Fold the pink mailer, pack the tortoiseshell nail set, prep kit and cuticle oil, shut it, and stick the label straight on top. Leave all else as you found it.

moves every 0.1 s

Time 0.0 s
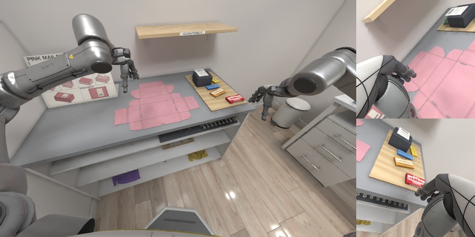C546 R588589354500600500508500600103t509490633i525612635m507613635r489613631e645560268 L443570377500600500492500400104t509510633i525388635m506387635r489387631e368549309 E504546

R500499499 L499499499
B501498505
B504494516
B508489532
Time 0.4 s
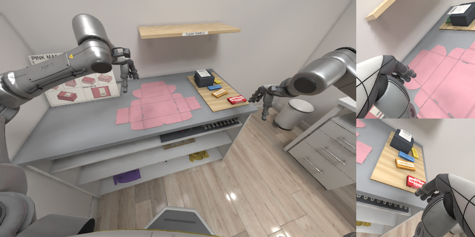C546 R588588354500600500508500600103t509490633i525612635m507613635r489613631e646560266 L443569378500600500492500400104t509510633i525388635m506387635r489387631e368549311 E504546

R500500500 L501500500 B513484548
B516480560
B519477569
B520475573
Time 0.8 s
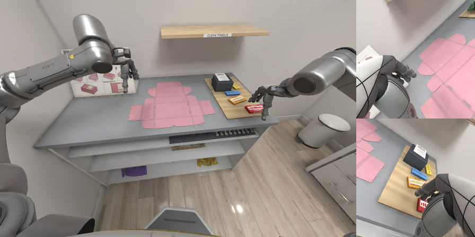C546 R588589354500600500508500600103t509490633i525612635m507613635r489613631e645560263 L443570377500600500492500400104t509510633i525388635m506387635r489387631e369549312 E504546

B520476572
B518478567
B515481559
B512484547
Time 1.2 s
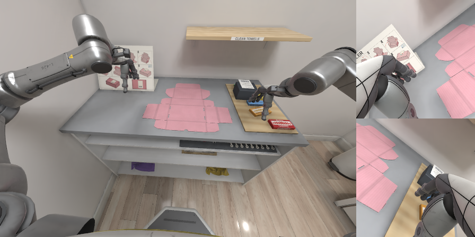C546 R588589353500600500508500600103t509490633i525612635m507613635r489613631e645560265 L443570377500600500492500400104t509510633i525388635m506387635r489387631e368549310 E504546

B508489531
B504495515
hold
hold
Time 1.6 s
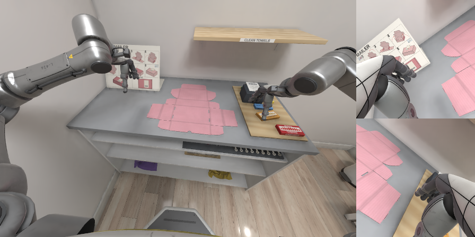C546 R588589353500600500508500600103t509490633i525612635m507613635r489613631e645560268 L443570377500600500492500400104t509510633i525388635m506387635r489387631e368549309 E504546

hold
hold
hold
hold
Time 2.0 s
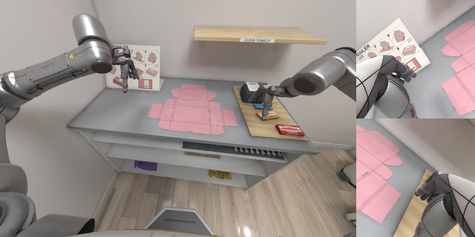C546 R588589354500600500508500600103t509490633i525612635m507613635r489613631e645560268 L443570377500600500492500400104t509510633i525388635m506387635r489387631e368549309 E504546

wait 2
R500496499 L499496499
R500491499e499493502 L500491499e501493501
R500485499e499486502 L500485499e501486501
R499479499e499482502 L500479499e501481502
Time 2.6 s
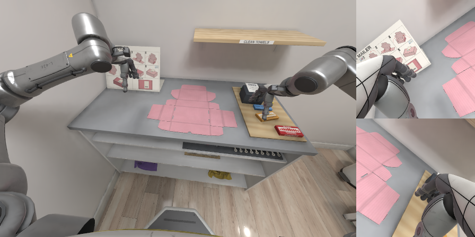C546 R588588354500600500508500600103t509490633i525612635m507613635r489613631e645559268 L443569377500600500492500400104t509510633i525388635m506387635r489387631e368547309 E504546

R499474499e499479503 L499474498e502479502
R499473499e499478503 L499474499e502478502
R500476499e499479502 L499477499e501479502
R500477499e499479502 L500477499e501479502
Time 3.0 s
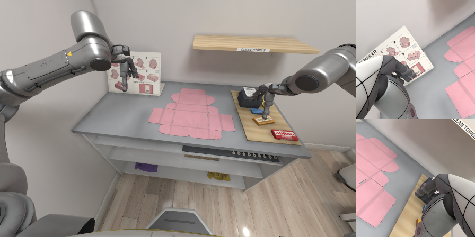C546 R588587354500600500508500600103t509490633i525612635m507613635r489613631e645559268 L443568377500600500492500400104t509510633i525388635m506387635r489387631e368548309 E504546

R500478499e499480502 L500478499e501480502
R499480499e499482502 L500480499e501481501
R499478499e499481502 L499478499e501480501
R499476499e499478502 L499476499e501478501
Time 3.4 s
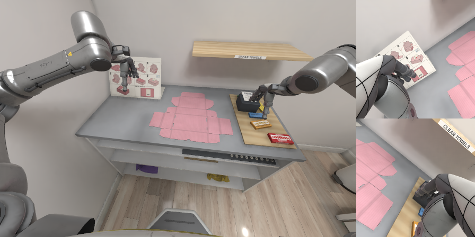C546 R588587354500600500508500600103t509490633i525612635m507613635r489613631e645560268 L443568377500600500492500400104t509510633i525388635m506387635r489387631e368548309 E504546

R500475498e499477502 L499475498e501477501
R500478498e499480502 L500478498e501480501
R500481499e499483502 L500481499e502483502
R500481499e499483502 L500481499e502483502
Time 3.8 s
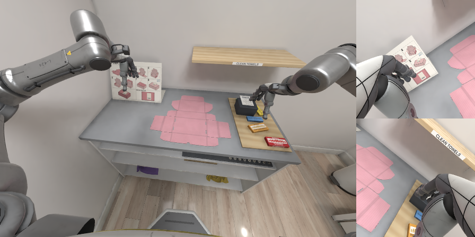C546 R588587354500600500508500600103t509490633i525612635m507613635r489613631e645559268 L443568377500600500492500400104t509510633i525388635m506387635r489387631e368548309 E504546

R499482499e499483502 L499482499e501483501
R499481499e499483502 L499481499e501483501
R499479499e499481502 L499479499e501481501
R500480499e499481501 L500480499e501480501
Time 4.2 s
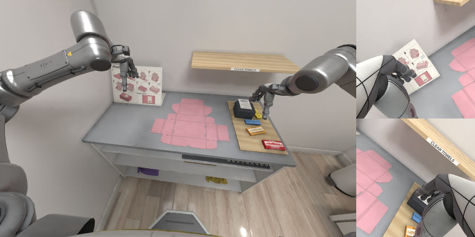C546 R588587354500600500508500600103t509490633i525612635m507613635r489613631e645558268 L443568377500600500492500400104t509510633i525388635m506387635r489387631e368547309 E504546

R500485499e499485501 L500486498e501484501
Re499494502 L500493498
hold
hold
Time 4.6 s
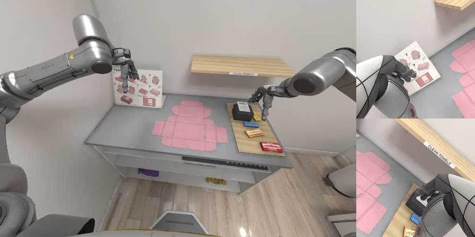C546 R588589354500600500508500600103t509490633i525612635m507613635r489613631e645560268 L443570377500600500492500400104t509510633i525388635m506387635r489387631e368549309 E504546

R500497499
hold
hold
E490497
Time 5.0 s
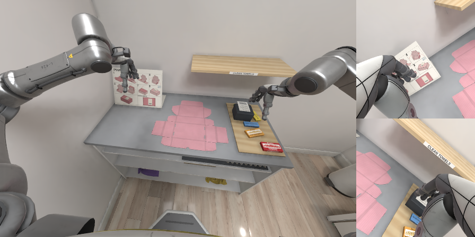C546 R588588354500600500508500600103t509490633i525612635m507613635r489613631e645560268 L443569377500600500492500400104t509510633i525388635m506387635r489387631e368549309 E504546

E471491
E454486
E454485
hold
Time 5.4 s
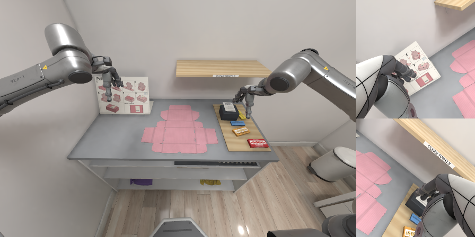C543 R570589365500600500494500600103t509490633i525612635m507613635r489613631e639561288 L423570368500600500506500400104t509510633i525388635m506387635r489387631e358550290 E496543

hold
hold
hold
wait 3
L500500500
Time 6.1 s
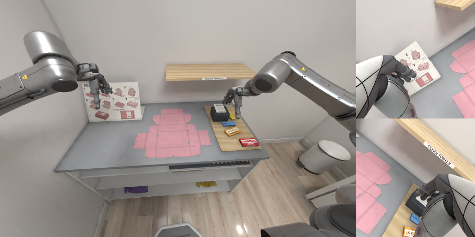C542 R563589368500600500488500599103t509490633i525612635m507613635r489613631e636561295 L416570363500600500511500401104t509510633i525388635m506387635r489387631e355550282 E493542

L502503503501501500500
L506510510502503499500e505516507
L510519518504504498500e511530514
L514529525505505498500e516547516
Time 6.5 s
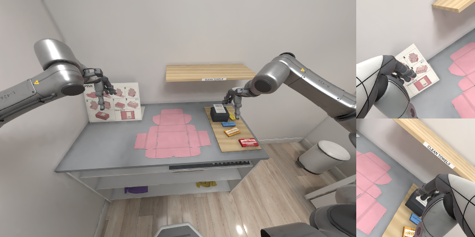C542 R563590368500600500488500599103t509490633i525612635m507613635r489613631e636562295 L418575368501600502508502400104t509510633i525388635m506387635r489387631e357557285 E493542

L516540529506506498500e522561516
L518548530507505498500e528569513
L517558528508504498500e534578506
L516564524508503498500e540583498
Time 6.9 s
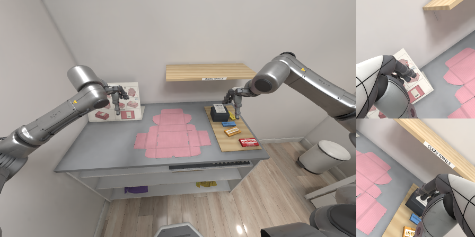C542 R563590368500600500488500599103t509490633i525612635m507613635r489613631e636561295 L425591379504599509501509400104t509510633i525388635m506387635r489387631e368583290 E493542

L514570517507501499500e546583489
L512574509505498500500e550580481
L509574501504497502500e552572475
L507570494503497503500e551563471
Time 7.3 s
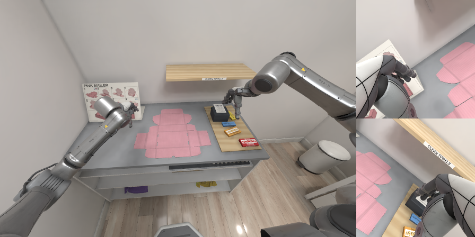C542 R563590368500600500488500599103t509490633i525612635m507613635r489613631e635561295 L431623386505598517501517401104t509510633i525388635m506387635r489387631e387615283 E493542

L506562489501497504500e547550471
L504552487500497504500e540538475
L503538488499497503500e531526481
L502523492500498502500e520515488
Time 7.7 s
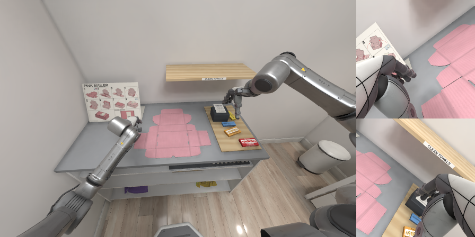C542 R563590368500600500488500599103t509490633i525612635m507613635r489613631e635561295 L432645382500598517504517402104t509510633i525388635m506387635r489387631e403631272 E493542

L500510496e509505496
hold
L499499499
L500498499500500500500
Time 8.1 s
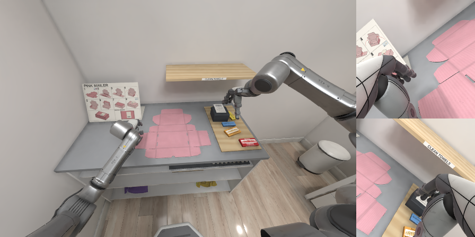C542 R563590368500600500488500599103t509490633i525612635m507613635r489613631e635561295 L432648381499598518505518402104t509510633i525388635m506387635r489387631e405633270 E493542

hold
Lt501492502i500495498m500498500
Lt505465505i501484493m500489498r499494498
Lt512428497i503469482m499466490r498487496
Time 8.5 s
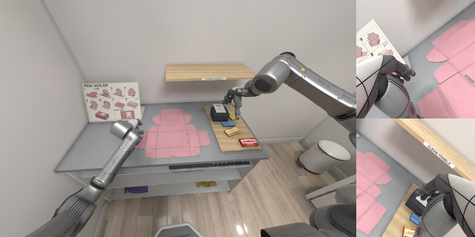C542 R563590368500600500488500599103t509490633i525612635m507613635r489613631e635561295 L433648381499598517505517402100t510500636i525383633m506384635r488386631e405633270 E493542

Lt518403474i504462472m498455480r495468484
Lt516419466i503475480m498467483r494470483
Li501488488m499480484r495473481
Li500496495m500493493r497492493
